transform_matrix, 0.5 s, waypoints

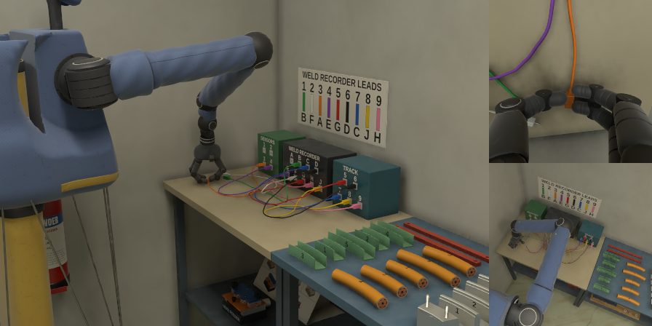R 684 206 7, 8 20 -98, -94 35 0, 6, tips 0 -17 158, 15 11 159, -15 13 160. Base. Camera -502 -1916 739, 52 81 -26, 84 -55 -2
matrix: -0.343 -0.936 0.076 0.684 -0.915 0.352 0.196 0.206 -0.210 -0.002 -0.978 0.007; gripper: 0.006; thumb: 0.000 -0.017 0.158; index: 0.015 0.011 0.159; middle: -0.015 0.013 0.160
base: 0.000 0.000 0.000

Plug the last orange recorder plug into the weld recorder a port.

matrix: -0.343 -0.936 0.076 0.684 -0.915 0.352 0.196 0.206 -0.210 -0.002 -0.978 0.013; gripper: 0.000; thumb: 0.000 0.001 0.148; index: 0.015 -0.002 0.152; middle: -0.015 -0.002 0.152
